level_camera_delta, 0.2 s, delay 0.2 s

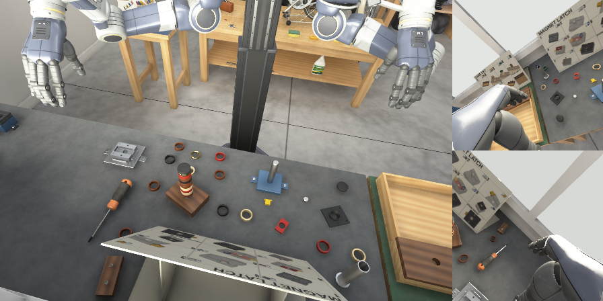R -345 361 496, 0 100 0, -4 0 -100, 96, tips 15 -12 123, 21 106 124, 4 106 125, -13 107 122, -28 104 102. L 421 359 532, 0 100 0, 4 0 100, 96, tips 15 12 123, 21 -106 124, 4 -106 125, -13 -107 122, -28 -104 102. Base. Camera 703, 4 76 65, 100 -5 0

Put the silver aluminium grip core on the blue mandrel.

R500500499 L500500499500500500479i495500500m501559465r502565471l505552498 B500500500
